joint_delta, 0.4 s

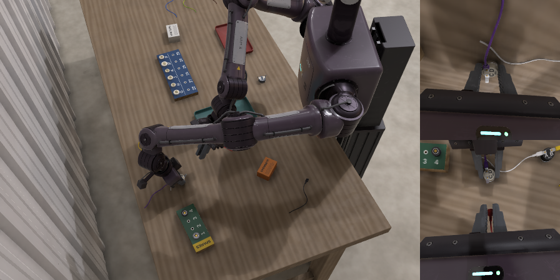R joints 120 -10 -124 94 -40 -2 -16, 490 156 87, 41 27 -87, 55 -83 0, 9. L joints 98 13 -138 46 -70 56 -29, 572 207 19, -32 -19 -93, 50 -86 0, 28. Torso joints 710. Base. Camera 433 986 1380, 2 -57 -82, -100 4 -4

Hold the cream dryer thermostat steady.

R451492511444478493451491 L498498497496501503499472 B500500500
